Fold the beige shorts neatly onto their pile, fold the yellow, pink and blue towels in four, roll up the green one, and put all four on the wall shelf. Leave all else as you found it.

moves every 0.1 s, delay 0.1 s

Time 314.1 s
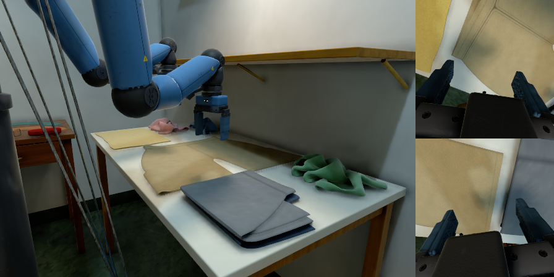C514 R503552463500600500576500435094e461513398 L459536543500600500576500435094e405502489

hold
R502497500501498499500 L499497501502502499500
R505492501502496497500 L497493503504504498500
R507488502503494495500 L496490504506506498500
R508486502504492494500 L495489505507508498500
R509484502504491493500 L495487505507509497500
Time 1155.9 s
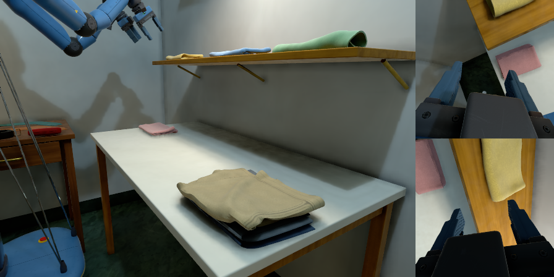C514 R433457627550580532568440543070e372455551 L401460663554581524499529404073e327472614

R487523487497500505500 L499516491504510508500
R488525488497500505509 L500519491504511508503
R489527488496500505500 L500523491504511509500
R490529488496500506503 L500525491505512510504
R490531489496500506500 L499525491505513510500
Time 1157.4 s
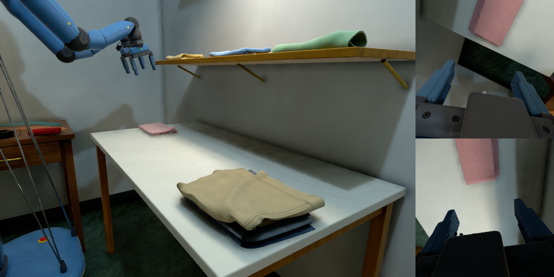C514 R420503614523596514581473552089e368470539 L399502649523596512430525434091e324480603

R498523498497500504500 L498527496500508506500
R498521499497500504500 L498524496500507505500
R499518499498500503500 L498520497499506504500
R499510499 L499511498
L500503499500501501500
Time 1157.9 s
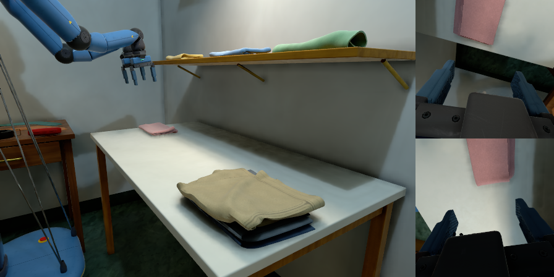C514 R419517613514599509583484553093e370469540 L398516647514599509418517446091e323480602

hold
hold
hold
R500502500 L500503500
R500508500e501506501 L500508500e499508500
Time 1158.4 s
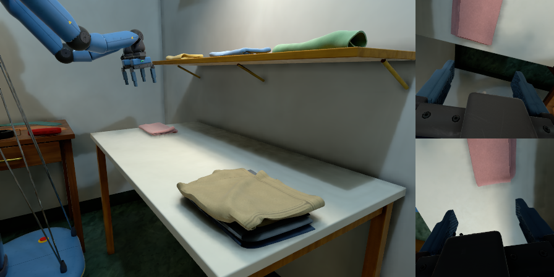C514 R419518613514599509584484553093e369469540 L397518647513599508416515447091e324480602

R500513500e501514501 L499513500e500515500
R500518500e501519501 L499517500e500520500
R500521500e501520500 L500522500e499521500
R500525500e500520500 L500525500e499521499
R500523500e501519500 L500522500e499520499
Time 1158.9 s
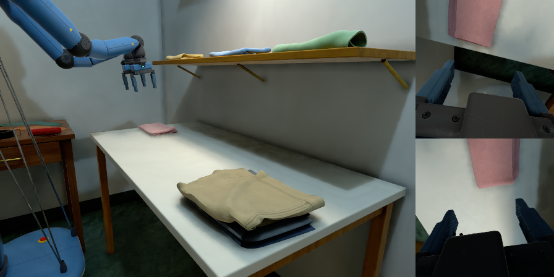C514 R419527613514599508584484553093e369476540 L397527647513599508416515447091e323488602

R500519500e501519500 L500519500e500520500
R500518500e501520500 L500519500e500520500
R500520499e501520500 L500520500e500521500
R500521499e500520500 L500520500e500521500
R499519500e500520500 L500519500e500521500
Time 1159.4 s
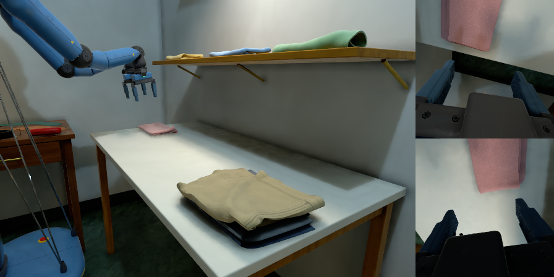C514 R419539613514599509584484553093e370487540 L397539647513599508416515447091e323499602

R499519500e500520501 L500519499e500521500
R500520500e501520500 L500520499e500521499
R500519500e501519500 L499519500e500521500
R500519500e501519500 L499519500e500520500
R500519500e500519500 L500519500e500520500
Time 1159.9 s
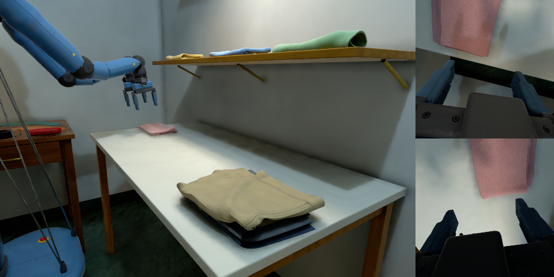C514 R419550613514599508584484553093e369499540 L397550647513599508416515447091e323510602

R499519499e500520500 L500519500e500520500
R499519499e500520500 L500519500e500520500
R500519500e501519501 L500519500e500520500
R500520500e501519501 L500520500e500520500
R500519500e501519500 L500519500e500520500
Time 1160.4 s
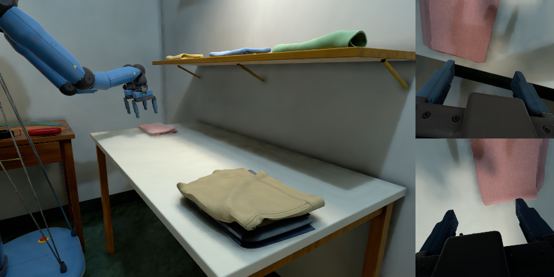C514 R419561613514599508584484553093e369510540 L397561647513599508416515447091e323521602

R500517500e501519500 L500516500e500520500
R500512500e501518501 L500512499e501519500
R500506499e501511501 L500506499e501511500
hold
hold
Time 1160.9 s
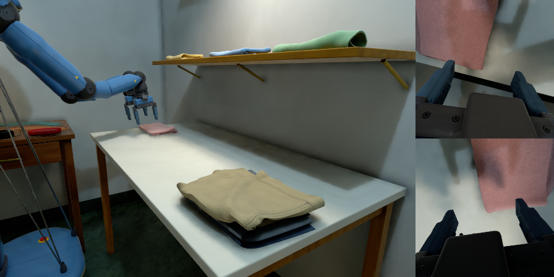C514 R419568613514599508584484553093e370519540 L397568647513599508416515447091e324531602

R499500500
hold
hold
R501507499498500503500 L501509500499500502500
R501515499497500505500 L502518499498500504500
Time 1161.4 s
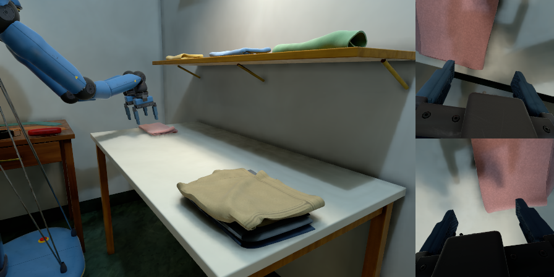C514 R419569613513599508584485553093e370519540 L398569647513599508416515447091e324530602

R502521500497500505500 L503523499497500505500
R502525500497500505500 L503525500497500505500
R502525501497500505500 L502524500497500504500
R501522501498500504500 L501520501498500503500
R500513500 L500511501
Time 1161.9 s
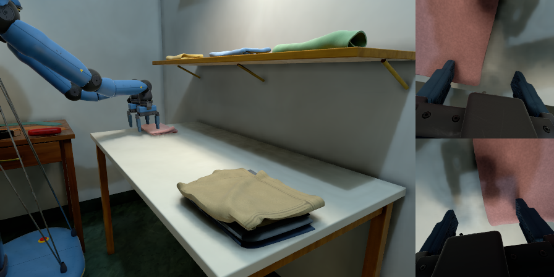C514 R420581613503600502585496553093e375510545 L399581646504600503415505447091e328527604

hold
L500500499500500500503
hold
L500500500
hold
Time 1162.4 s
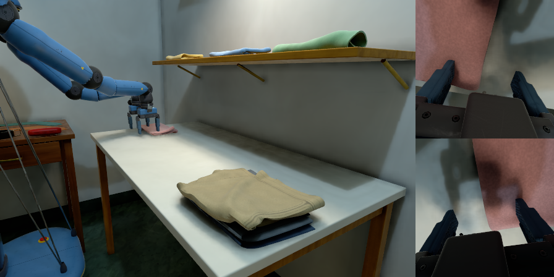C514 R420583613503600502585497553093e376508546 L399583646503600502415504447092e329526604

hold
hold
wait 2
R499501500 L500501501
hold
hold
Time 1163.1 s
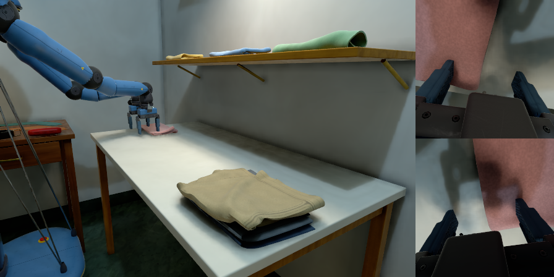C514 R420583613503600502585497553093e376508546 L399583647503600502415504447094e329526604

hold
L500501500
R500501500
R500502500 L500502500
R500502500
R500502500 L500502500
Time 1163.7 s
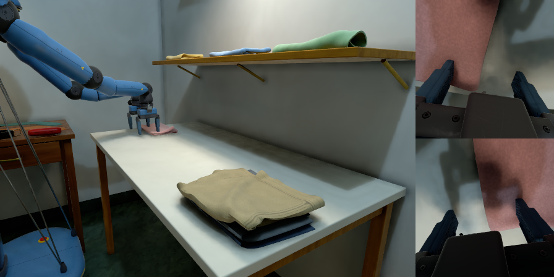C514 R420584613503600502585497553093e376508546 L399584647503600502415504447094e329526605

R500502500 L500502500
R500502500 L500502500
hold
R497501496 L497502497
R492502490 L493502490
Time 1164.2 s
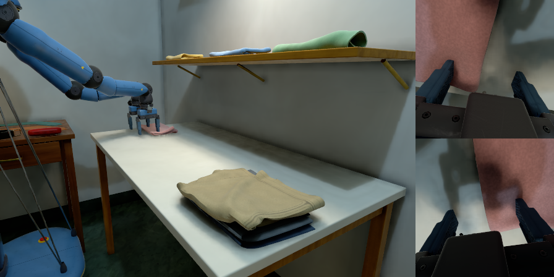C514 R420584613503600502585496553093e376507547 L399584647503600502415504447094e329526604

R489503485 L489502485
R488502483 L487502483
R488502483 L487503483
R488503483 L488503484
R488503484 L488502484
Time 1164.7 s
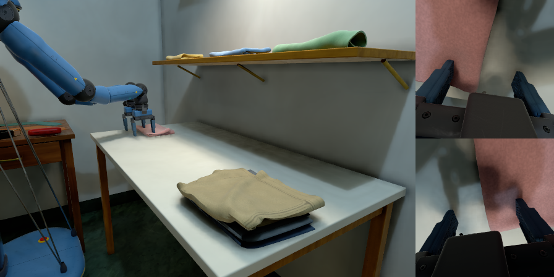C514 R414584606503600503584496553094e370521538 L393584639504600503416505447094e322532599

R488503484 L488503484
R488503483 L488503483
R488503483 L488503483
R488503483 L487503483499500501500
R488503483 L487503483
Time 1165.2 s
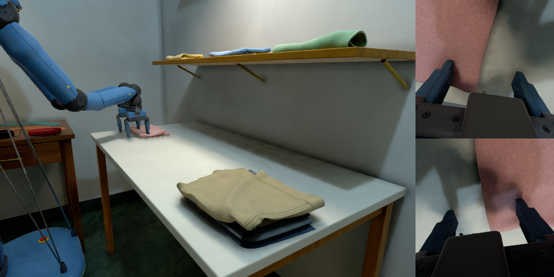C514 R409585598504600503584495553094e364530529 L388585632504600503416505447094e316537594

R488503483 L488503484
R488504483 L488503484
R488504483 L487504483
R488503482 L487504483
R487503482 L487503483
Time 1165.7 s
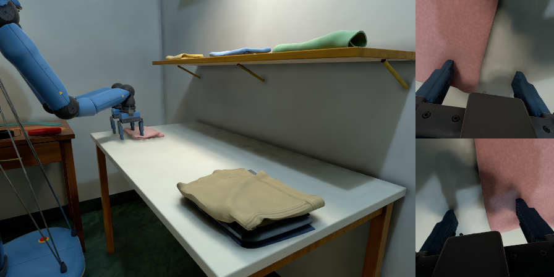C514 R402585589504600503584495553094e359536521 L381585622505600503416505447094e308541588

R487503483 L487503483
R491503487 L490504487
R496503493 L495503493
hold
R499503498
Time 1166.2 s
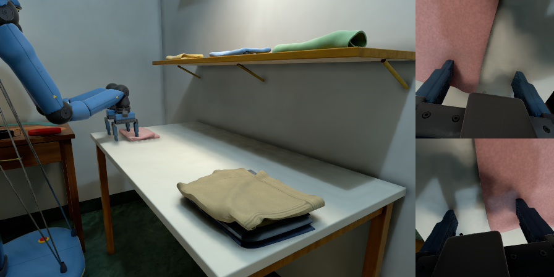C514 R398585583504600503584495553094e354540515 L377585617505600503416505446094e303544585

R499503498
R496503494 L495503495
R492503488 L490503488
R488503483 L487502483
R486502481 L486503481
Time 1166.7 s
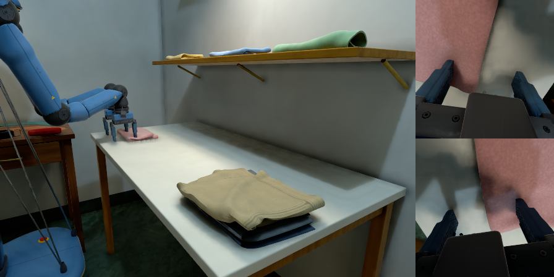C514 R396585581504600503584495553094e353541513 L375585614505600503416505446094e301545584

R486503480 L486503482
R487503481 L486503482
R487503482 L486503482
R487503482 L486503482
R486503481 L486503481
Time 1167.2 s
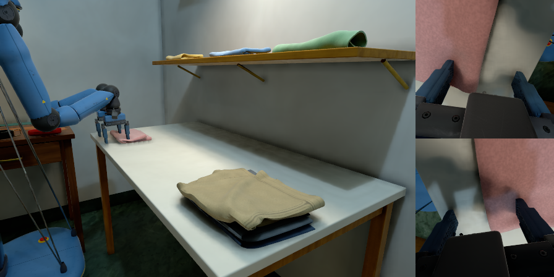C514 R389585571504600503584495553094e347545504 L368585605504600503416505447094e293547579

R486503481 L485503481
R486503481 L485503482
R487503481 L486503482
R487502481 L486503482
R486503481 L486503481
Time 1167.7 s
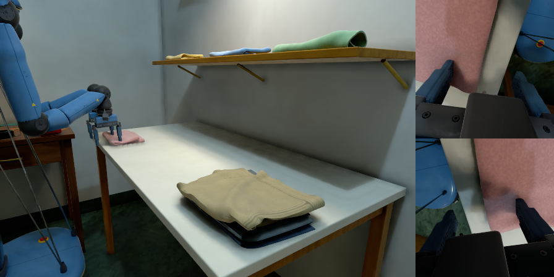C514 R382585562504600503584495553094e342547495 L361585595504600503416505446094e285548576

R486503481 L486503481
R487502481 L486503482
R487503481 L486503482
R487503481 L486503481
R487502481 L485503481
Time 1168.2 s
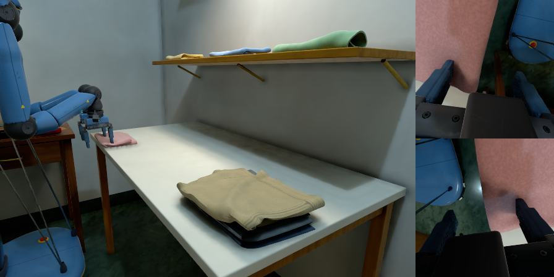C514 R375585553504600503584495553094e336548485 L354585586505600503416506446094e277548574

R486502481 L485502482
R489503486 L489502486
R495503493 L494503492
hold
hold
